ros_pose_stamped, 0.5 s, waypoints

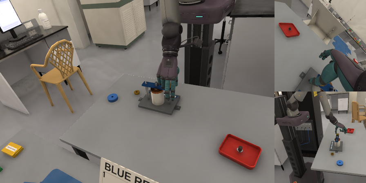R 512 130 124, -1 -1 -100, 95 32 -1, 79, tips 21 0 124, 24 94 125, 6 94 125, -10 40 66, -21 39 59. Base. Camera 1027 425 578, -58 -56 -60, -60 79 -15
pose: {position: {x: 0.5121, y: 0.1301, z: 0.1241}, orientation: {x: -0.584, y: -0.811, z: 0.004, w: 0.001}}
gripper: {position: 0.0795}
thumb: {thumb_x: 0.0214, thumb_y: -0.0004, thumb_z: 0.1244}
index: {index_x: 0.0240, index_y: 0.0940, index_z: 0.1254}
middle: {middle_x: 0.0063, middle_y: 0.0942, middle_z: 0.1255}
ring: {ring_x: -0.0099, ring_y: 0.0402, ring_z: 0.0657}
little: {little_x: -0.0214, little_y: 0.0391, little_z: 0.0595}
base: {forward: 0.0000, left: 0.0000, turn_left: 0.000}

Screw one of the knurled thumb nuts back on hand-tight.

pose: {position: {x: 0.4904, y: 0.0970, z: 0.1253}, orientation: {x: -0.418, y: -0.909, z: 0.001, w: 0.003}}
gripper: {position: 0.0796}
thumb: {thumb_x: 0.0157, thumb_y: -0.0003, thumb_z: 0.1242}
index: {index_x: 0.0239, index_y: 0.0942, index_z: 0.1253}
middle: {middle_x: 0.0060, middle_y: 0.0941, middle_z: 0.1253}
ring: {ring_x: -0.0100, ring_y: 0.0403, ring_z: 0.0656}
little: {little_x: -0.0211, little_y: 0.0391, little_z: 0.0590}
base: {forward: 0.0000, left: -0.0002, turn_left: -0.001}
